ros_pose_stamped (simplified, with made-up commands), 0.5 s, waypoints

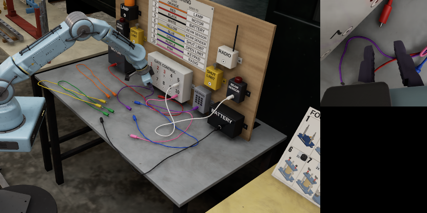R 686 299 62, 41 6 -91, 14 -99 0, 28. Base. Camera 622 -1336 1004, 6 84 -55, 100 -4 5
pose: {position: {x: 0.6859, y: 0.2993, z: 0.0618}, orientation: {x: -0.974, y: -0.071, z: -0.213, w: 0.015}}
gripper: {position: 0.0283}
base: {forward: 0.0000, left: 0.0000, turn_left: 0.000}

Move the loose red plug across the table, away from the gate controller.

pose: {position: {x: 0.7290, y: 0.2981, z: 0.0144}, orientation: {x: -0.957, y: -0.023, z: -0.289, w: 0.003}}
